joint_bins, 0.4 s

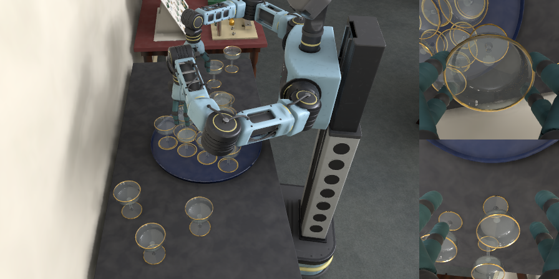R joints 90 52 -83 102 92 -96 29, 477 -217 193, -1 1 -100, 93 37 0, 90, tips 19 -53 131, 19 53 131, -19 53 131, -19 -53 132. L joints 99 44 -83 107 100 -101 -28, 441 151 255, 0 1 -100, 4 100 1, 71, tips 18 44 131, 19 -43 132, -19 -43 131, -19 43 132. Torso joints 609. Base. Camera 197 1126 1080, 12 -72 -69, -99 -15 -1

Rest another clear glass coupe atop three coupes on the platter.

117 132 125 92 118 141 77 206 128 128 128 128 128 128 128 128 128 128 128 128 128 98 126 119 129 133 182 129 128 128 128 128 128 128 128 128 128 128 128 128 128 128 128 128
